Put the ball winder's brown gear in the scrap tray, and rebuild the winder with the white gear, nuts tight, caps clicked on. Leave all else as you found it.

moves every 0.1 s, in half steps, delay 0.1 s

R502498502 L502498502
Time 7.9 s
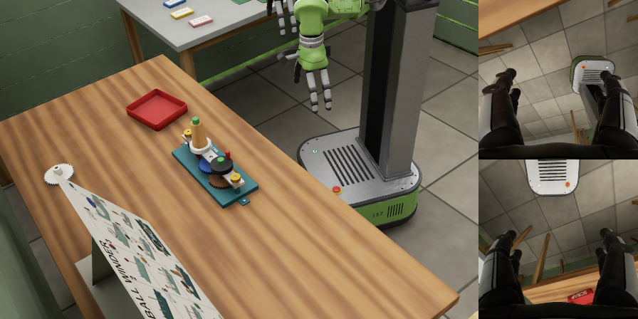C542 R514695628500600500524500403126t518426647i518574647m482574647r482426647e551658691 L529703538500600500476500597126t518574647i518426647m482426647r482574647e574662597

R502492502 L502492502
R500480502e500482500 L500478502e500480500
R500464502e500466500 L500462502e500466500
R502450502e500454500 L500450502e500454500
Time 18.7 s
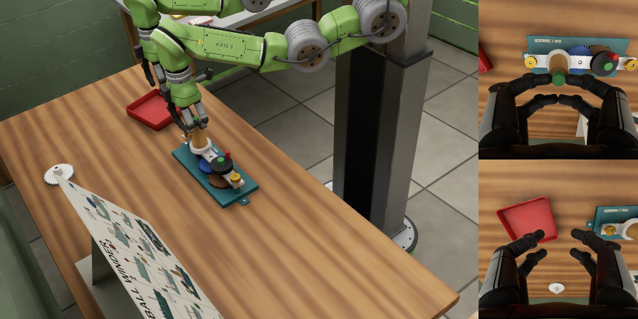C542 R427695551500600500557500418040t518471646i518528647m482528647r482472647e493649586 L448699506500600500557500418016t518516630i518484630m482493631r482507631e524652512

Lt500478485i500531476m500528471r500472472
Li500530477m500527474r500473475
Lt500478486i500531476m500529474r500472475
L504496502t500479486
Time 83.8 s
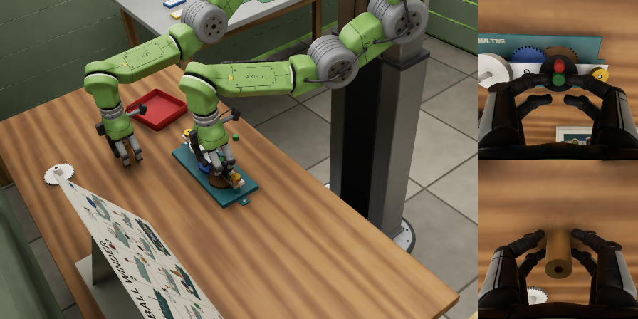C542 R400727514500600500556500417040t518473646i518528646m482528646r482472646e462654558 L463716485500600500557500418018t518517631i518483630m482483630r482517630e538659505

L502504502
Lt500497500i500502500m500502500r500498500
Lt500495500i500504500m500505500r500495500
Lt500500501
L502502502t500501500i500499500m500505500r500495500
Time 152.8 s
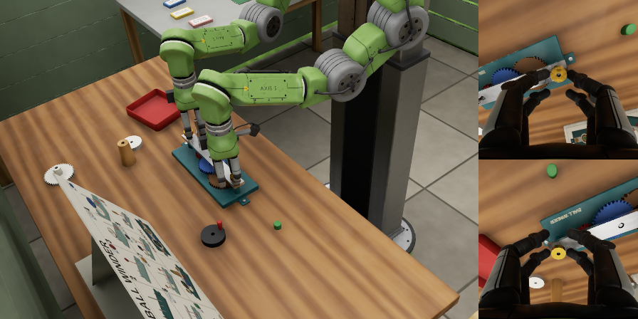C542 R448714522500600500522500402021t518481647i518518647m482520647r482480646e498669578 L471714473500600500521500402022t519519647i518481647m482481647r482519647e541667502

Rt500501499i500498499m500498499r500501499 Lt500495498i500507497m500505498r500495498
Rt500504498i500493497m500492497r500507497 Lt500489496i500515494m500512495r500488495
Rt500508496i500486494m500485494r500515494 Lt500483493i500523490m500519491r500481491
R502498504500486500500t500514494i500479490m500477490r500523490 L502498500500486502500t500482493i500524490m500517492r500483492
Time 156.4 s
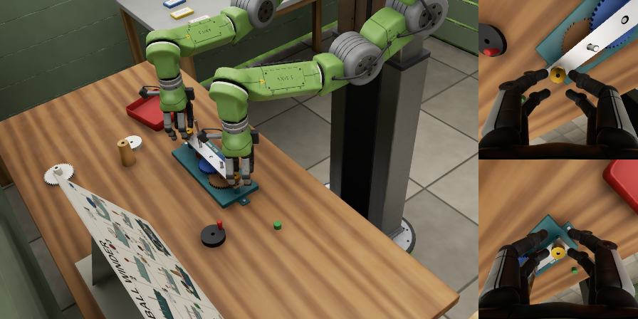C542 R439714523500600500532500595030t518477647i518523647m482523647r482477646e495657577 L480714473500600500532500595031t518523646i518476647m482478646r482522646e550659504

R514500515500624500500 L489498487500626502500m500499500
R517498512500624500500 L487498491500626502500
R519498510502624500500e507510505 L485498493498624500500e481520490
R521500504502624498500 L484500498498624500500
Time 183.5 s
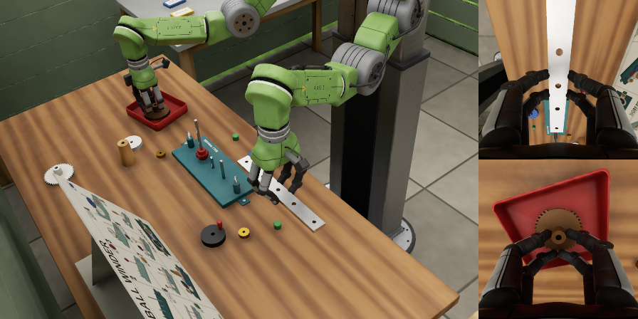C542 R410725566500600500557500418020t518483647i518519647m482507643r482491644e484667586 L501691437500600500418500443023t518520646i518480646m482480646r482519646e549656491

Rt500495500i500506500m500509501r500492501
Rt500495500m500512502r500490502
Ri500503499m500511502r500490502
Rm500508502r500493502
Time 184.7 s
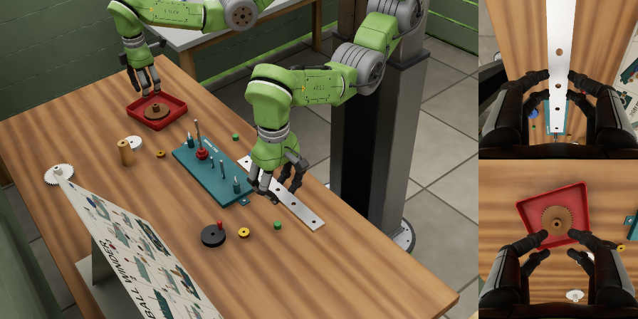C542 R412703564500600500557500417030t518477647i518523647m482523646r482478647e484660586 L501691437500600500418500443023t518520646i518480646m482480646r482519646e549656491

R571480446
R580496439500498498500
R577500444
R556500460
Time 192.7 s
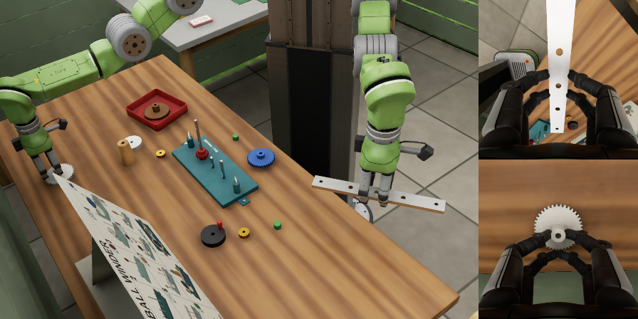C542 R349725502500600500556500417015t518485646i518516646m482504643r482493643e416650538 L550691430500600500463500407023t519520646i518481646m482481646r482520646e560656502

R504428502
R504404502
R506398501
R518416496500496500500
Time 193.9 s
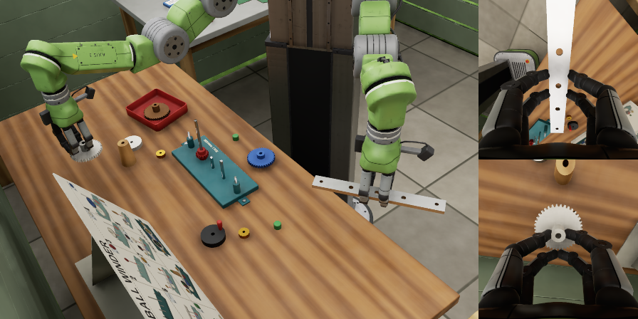C542 R383701494499600500575501434015t518485646i518516646m482504643r482493643e443658543 L550691430500600500463500407023t519520646i518481646m482481646r482520646e560656502

R624500473500474498500
R624500475500474498500
R624500477500474498500
R620500478502474498500
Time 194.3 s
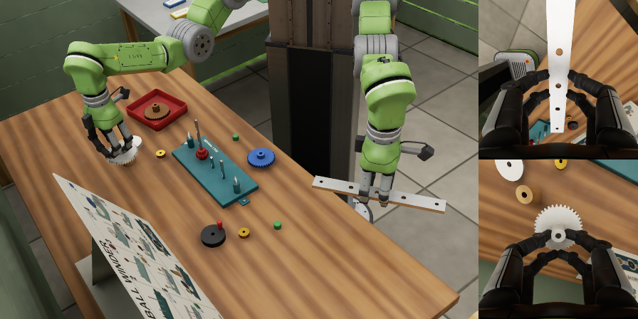C542 R408701489499600500586501448015t518485646i518516646m482504643r482493643e457661547 L550691430500600500463500407023t519520646i518481646m482481646r482520646e560656502

R609500481502476498500
R581500486500482496500
R551500491500488496500e515496507
R524500496e506494503
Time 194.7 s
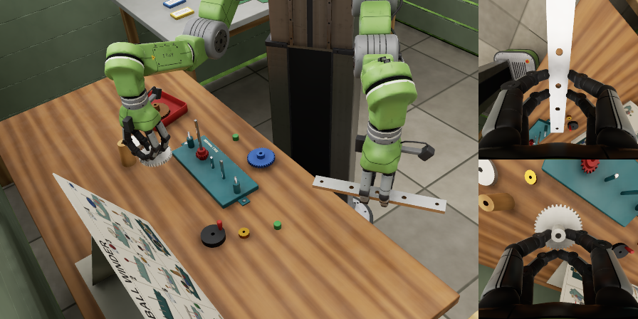C542 R427701485499600500592501461015t518485646i518516646m482504643r482493643e463661550 L551691430500600500463500407023t519520646i518481646m482481646r482520646e560656502

Re502496500
hold
hold
R502498502
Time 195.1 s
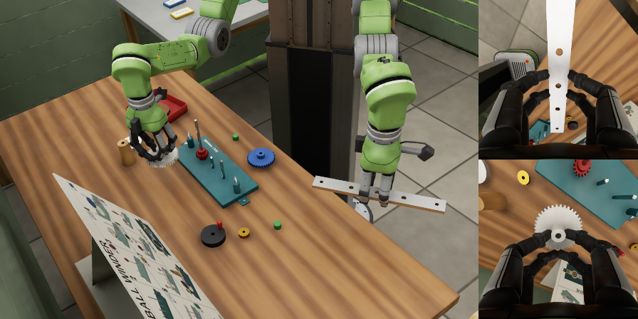C542 R429701485500600500593500463015t518485646i518516646m482504643r482493643e463661550 L550691430500600500463500407023t519520646i518481646m482481646r482520646e560656502

hold
B499501497
B497504488
B494508474
B492513459
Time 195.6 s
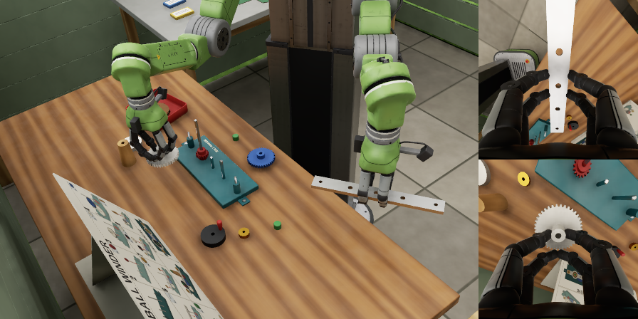C542 R429701486500600500592500462015t518485646i518516646m482504643r482493643e464661551 L549691430500600500462500407023t519520646i518481646m482481646r482520646e560656502

B489517447
B487521437
B485523429
B484525423
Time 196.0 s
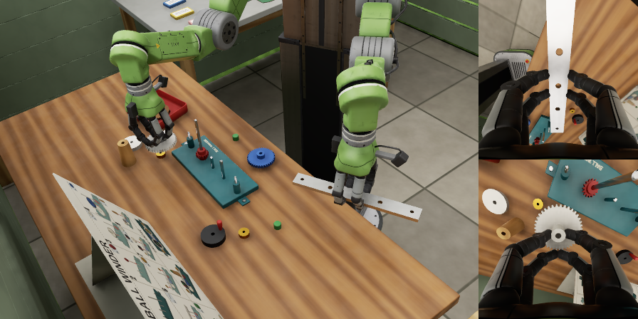C542 R426701505500600500585500447015t518485646i518516646m482504643r482493643e472661565 L535691430500600500447500415023t519520646i518481646m482481646r482520646e557656498

B484526420
B484526421
B485525424
B485523430
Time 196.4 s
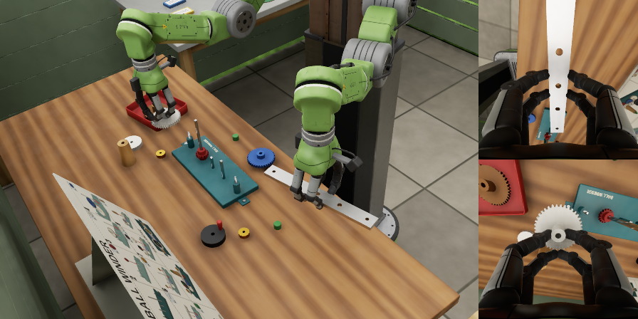C542 R426701530500600500571500429015t518485646i518516646m482504643r482493643e485661579 L517691433500600500430500429023t519520646i518481646m482481646r482520646e553656494

B487520437
B489517448
B492513461
B495508475
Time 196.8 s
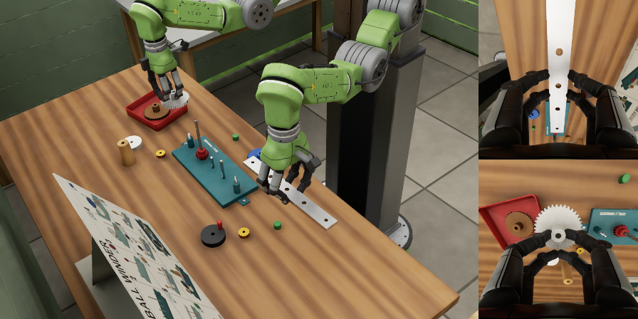C542 R431701549500600500558500419015t518485646i518516646m482504643r482493643e495661586 L503691438500600500419500442023t519520646i518481646m482481646r482520646e550656492

hold
hold
hold
hold
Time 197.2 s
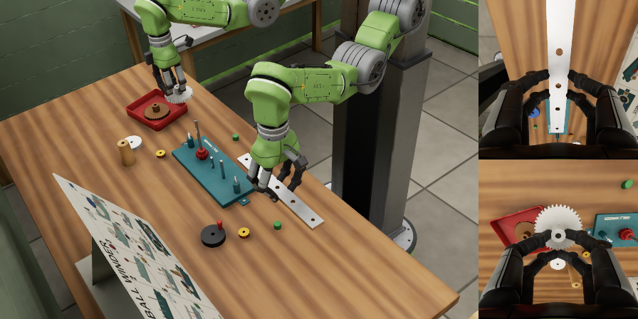C542 R431701552500600500555500417015t518485646i518516646m482504643r482493643e496661587 L501691439500600500417500444023t519520646i518481646m482481646r482520646e549656492

hold
hold
hold
hold
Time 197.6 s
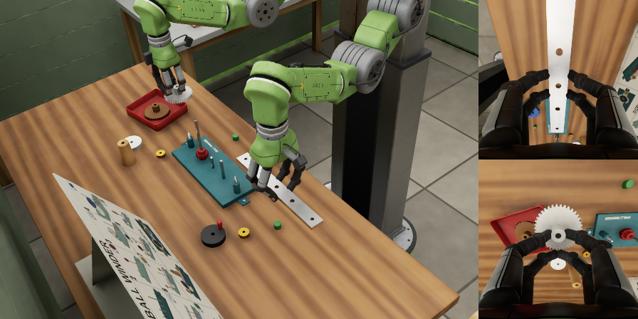C542 R432701552500600500556500417015t518485646i518516646m482504643r482493643e497661587 L501691439500600500417500444023t519520646i518481646m482481646r482520646e549656492

hold
hold
Lm501536480
R503498494
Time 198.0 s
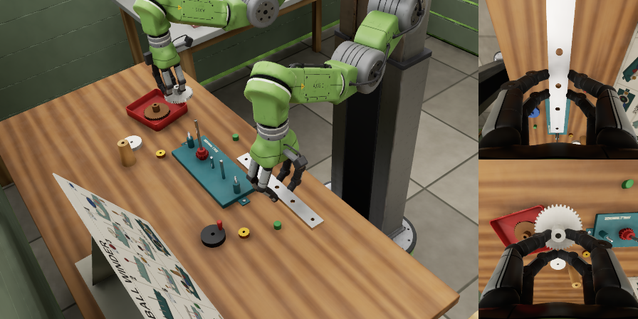C542 R431701552500600500556500417015t518485646i518516646m482504643r482493643e497661587 L501691439500600500417500444023t519520646i518481646m482481646r482520646e549656492

R504498478
R503498449
R502498417
R501498391 Li501536481m501536480
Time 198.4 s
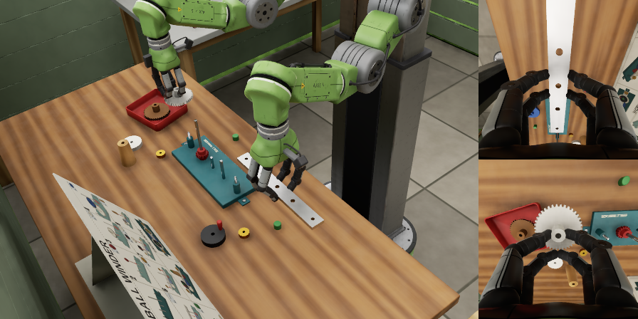C542 R432701545500600500556500417015t518485646i518516646m482504643r482493643e493661583 L501691439500600500417500444023t519520646i518481646m482481646r482520646e549656492

R502498379 Li501536481m501536480
R506498379 Li501536481m501536480
R512496380 Li501536481m501536480
R520496381 Li501536481m501536480
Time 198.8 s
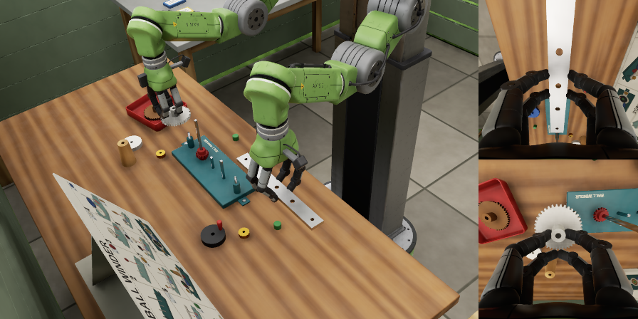C542 R432701521501600501556500417015t518485646i518516646m482504643r482493643e486659569 L501691439500600500417500444023t519520646i518480646m482481646r482520646e549656492

R528496383 Li501536481m501536480
R541496391 Li501536481m501536480
R555496406498498502500 Li501536481m501536480
R575498428 Li501536481m501536480
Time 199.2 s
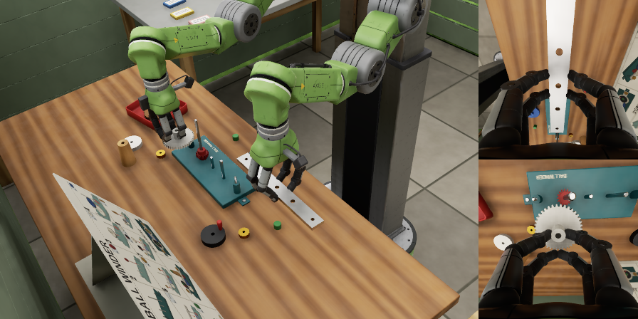C542 R438701497500600501556501417015t518485646i518516646m482504643r482493643e484655555 L501691439500600500417500444023t519520646i518480646m482481646r482520646e550656492

R595498450 Li501536481m501536480
R599498468 Li501536481m501536480
R590500477 Li501536481m501536480
R567506485498500498500 Li501536480m501536480r501463479
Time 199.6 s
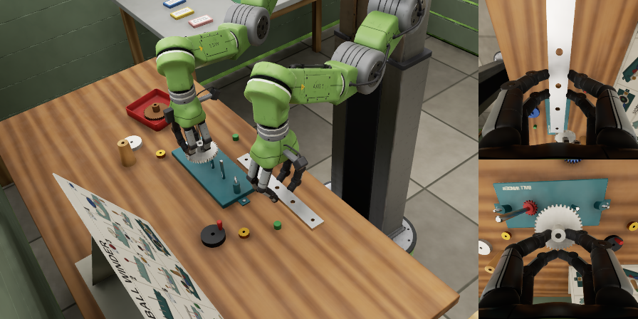C542 R457701486499600501556501417015t518485646i518516646m482504643r482493643e493657553 L501691439500600500417500444023t519520646i518480646m482481646r482520646e550656492

R535514492
R512514499
hold
hold
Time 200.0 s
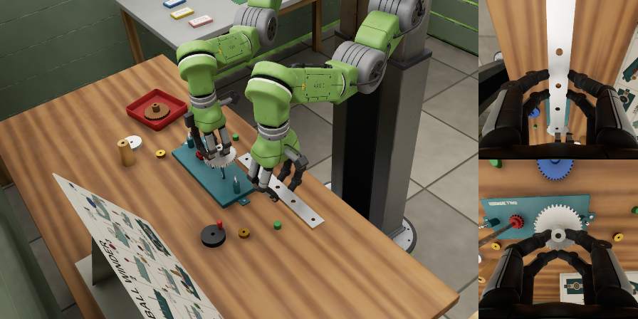C542 R463703484500600500556500417015t518485646i518516646m482504643r482493643e495659553 L501691439500600500417500444023t519520646i518480646m482481646r482520646e549656492

R502498504
R502498504
hold
R500500504
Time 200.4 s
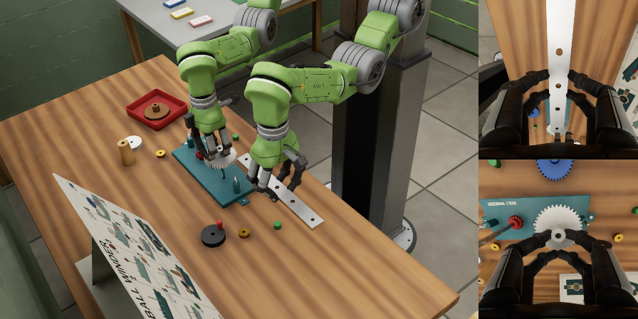C542 R464703485500600500556500417015t518485646i518516646m482504643r482493643e495659553 L501691439500600500417500444023t519520646i518480646m482481646r482520646e550656492

R500504504
R500512504
R500514502
R500516502 Li501536481m501536480r501463479
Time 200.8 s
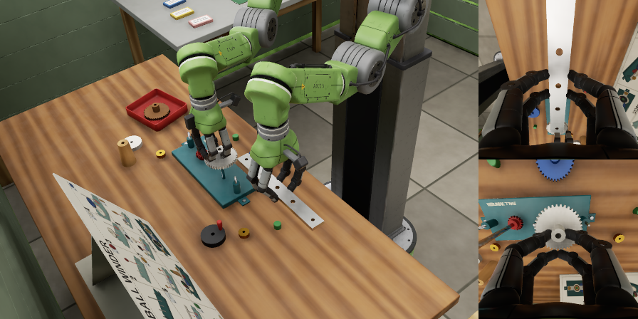C542 R464705485500600500556500417015t518485646i518516646m482504643r482493643e495660554 L501691439500600500417500444023t519520646i518480646m482481646r482520646e550656492

R500512504
R502506504
hold
hold
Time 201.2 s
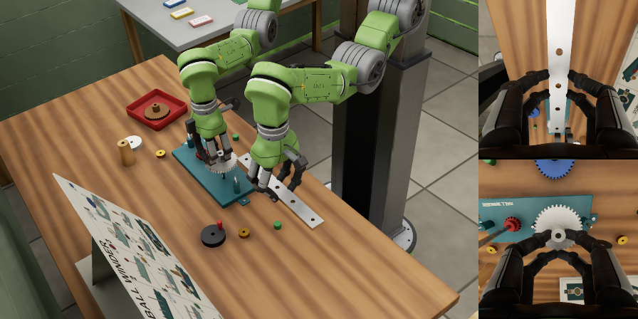C542 R464708485500600500556500417015t518485646i518516646m482504643r482493643e495660554 L501691439500600500417500444023t519520646i518480646m482481646r482520646e550656492

hold
Lt499475488i501536480m501536480r501463479
Li501536480m501536480r501463479
R501500506 Li501536480m501536480r501463479
Li501535481m501536480r501463479
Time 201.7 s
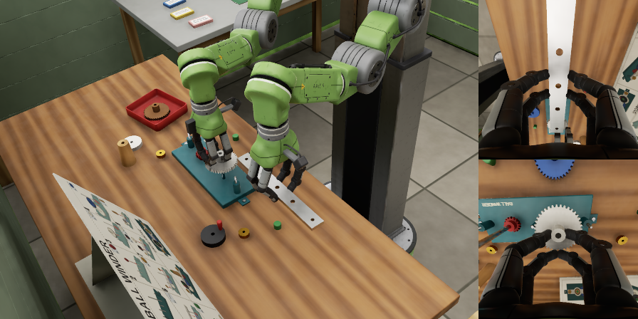C542 R464708485500600500556500417015t518485646i518516646m482504643r482493643e495660554 L501691439500600500417500444023t518520646i518481646m482480646r482520646e550656492

hold
R500498504
hold
R500502504
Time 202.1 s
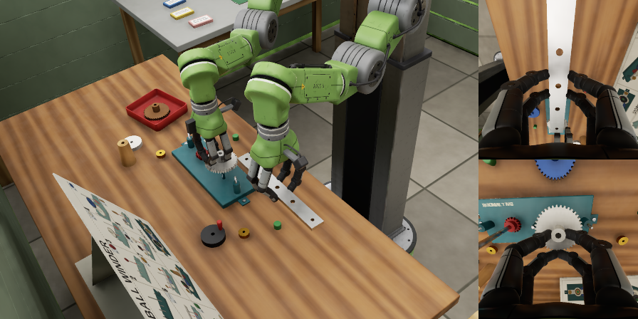C542 R464708485500600500556500417015t518485646i518516646m482504643r482493643e495661554 L501691439500600500417500444023t517520646i518481646m482480646r482520646e550656492

R500524504
R500550504
R500564504
R500562504
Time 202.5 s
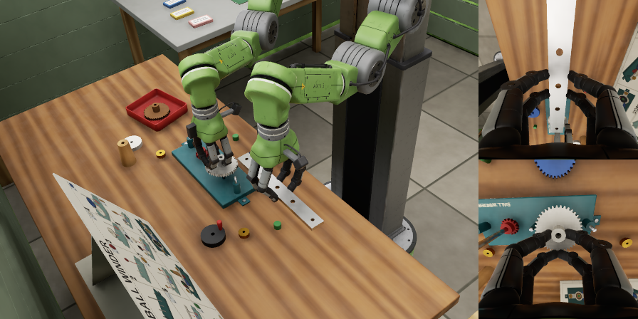C542 R463715485500600500556500417015t518485646i518516646m482504643r482493643e495663555 L501691439500600500417500444023t517520646i518481646m482480646r482520646e550656492

R500540504
R500518504t500511496i499484494m500493497r500508497
Rt500504499i500494498m500497499r500503499
R503500506500498500500t500499500i500501500m500501500r500499500
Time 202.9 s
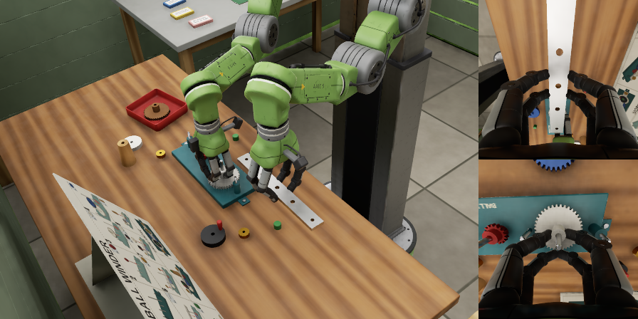C542 R463722485500600500556500417015t518485647i518516647m482504643r482493643e495664555 L501691439500600500417500444023t517520646i518481646m482480646r482520646e550656492

Rt500499500i500501500m500501500r500499500
Rt500498500i500501500m500502500r500498500
R500500502t500497500i500501500m500502500r500498500
Rt500494500i500505500m500508501r500493501
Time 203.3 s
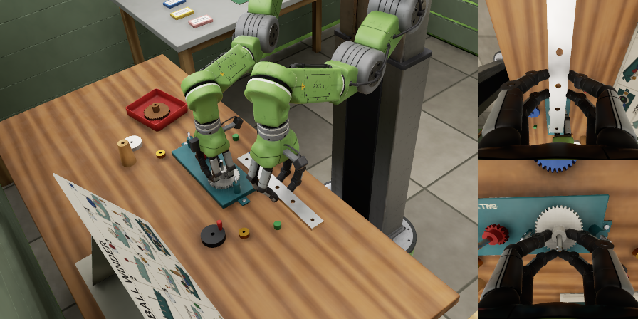C542 R464722485500600500557500418020t518483647i518519647m482507643r482491643e495664555 L501691439500600500417500444023t517520646i518481646m482480646r482520646e550656492

Rt500494500i500507499m500513502r500490502
Ri500504500m500513503r500490503
Ri500501500m500509502r500492502
R500494502i500499500m500505501
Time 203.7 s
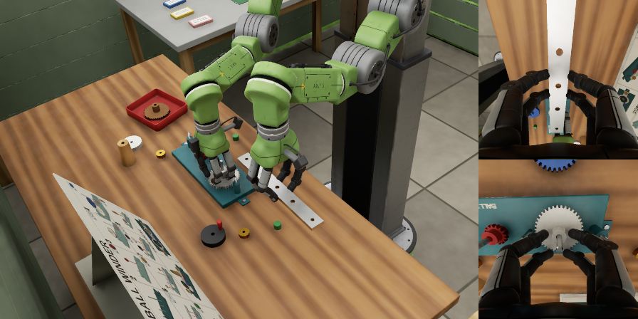C542 R464722485500600500557500418031t518477647i518524647m482517645r482482645e495664555 L501691439500600500417500444023t517520646i518481646m482480646r482520646e550656492

R500478502
R500456504
R500432504m500501500r500499500
R503420506t501498500i500502500m500504500r500496500
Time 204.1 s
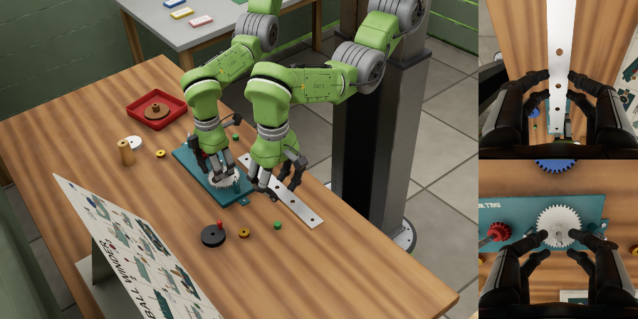C542 R463716485500600500557500418031t518477647i518524647m482522646r482478646e495663555 L501691439500600500417500444023t517520646i518481646m482480646r482520646e550656492

R515436511t501492500i500508500m500509500r500491500
R532466523t500487500i500513500m500514500r500486500
R559490544t500484500i500516500m500517500r500483500
R583498560i500512500
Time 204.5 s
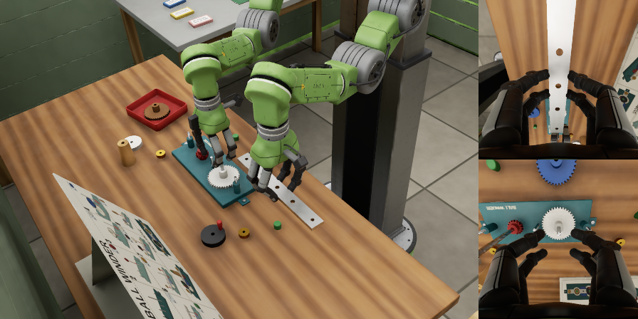C542 R466706487500600500557500418044t519470647i518530647m482530646r482470646e497661556 L501691439500600500417500444023t517520646i518481646m482480646r482520646e550656492

R598500570
R598502570
R578518558t500499500r500499500
R554538541502502498500
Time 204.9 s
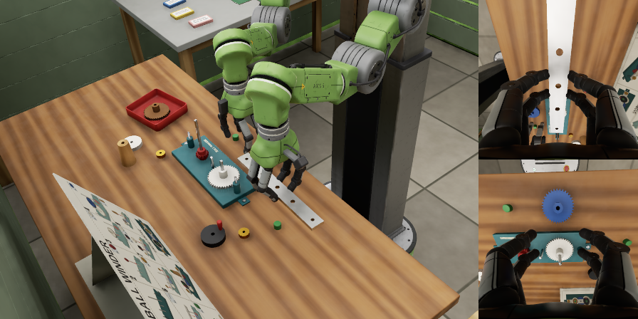C542 R484706500499600499557500418066t518459647i518541647m482542646r482458646e506667570 L501691439500600500417500444023t517520646i518481646m482480646r482520646e550656492

R530562521e513522533
R511570507
R502550504500500500500
hold
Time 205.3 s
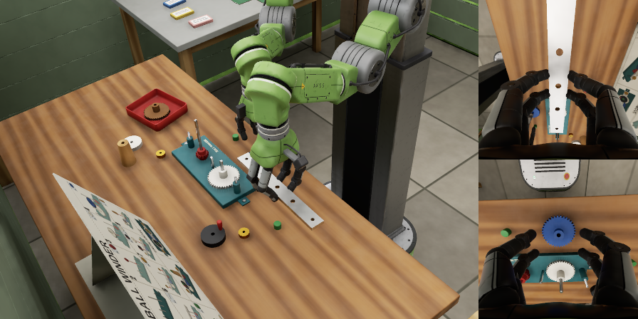C542 R492718505500600500556500417067t518458647i518541647m482542646r482458646e510672578 L501691439500600500417500444023t517520646i518481646m482480646r482520646e549656492

R502500504
hold
hold
hold
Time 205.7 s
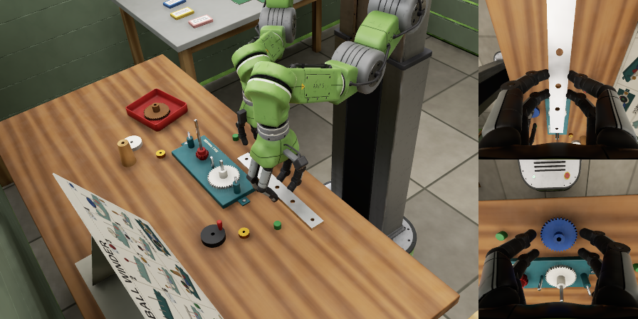C542 R492719505500600500556500417067t518458647i518541647m482542646r482458646e510672578 L501691439500600500417500444023t517520646i518481646m482480646r482520646e549656492

hold
hold
R500500502
R500500502
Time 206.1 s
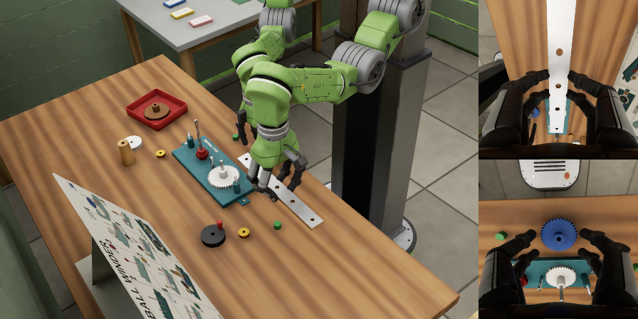C542 R492719505500600500556500417067t518458647i518541647m482542646r482458646e510672578 L501691439500600500417500444023t517520646i518481646m482480646r482520646e549656492

hold
R500498502
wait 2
R500504502
R500510500
R500524502
